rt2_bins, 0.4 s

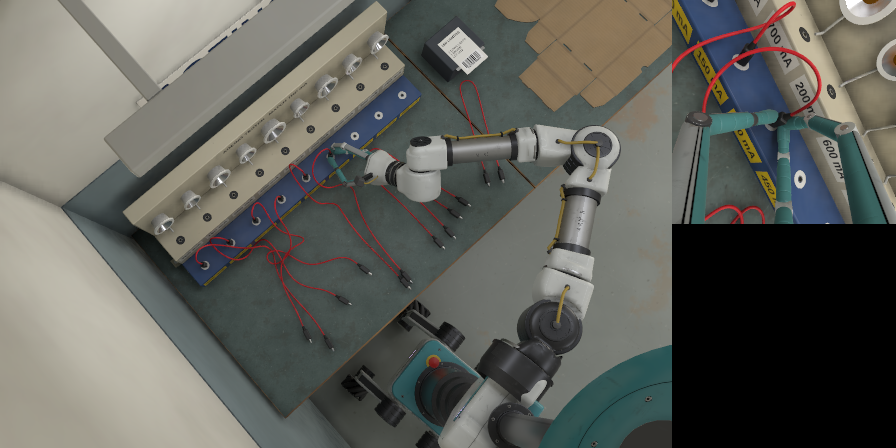R 684 -267 67, 81 15 -57, 37 -88 31, 5, tips 0 -14 195, -2 5 197, -6 3 201. Base. Camera 381 68 1525, 12 -13 -98, -76 -64 0

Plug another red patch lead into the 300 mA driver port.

0 128 128 139 130 126 128 138 128 128 128 128 128 128 128 128 128 128 128 128
